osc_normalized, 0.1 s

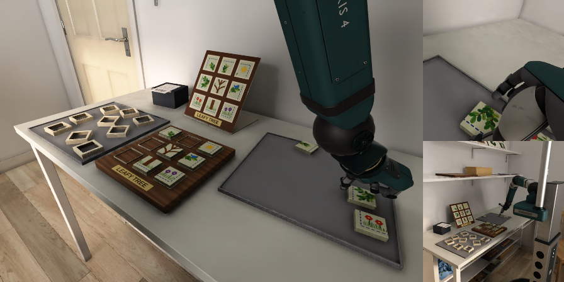R 655 -369 36, 43 18 -89, 41 -91 1, 41, tips 15 8 124, 15 86 125, 7 43 73. Camera 172 -353 351, 66 57 -50, 66 -75 2

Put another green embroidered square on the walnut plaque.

[0.006, 0.001, 0.004, -0.117, 0.144, 0.227, 0.14, 0.000, 0.000, 0.000, 0.000, 0.000, 0.000, 0.000, 0.000, 0.000]
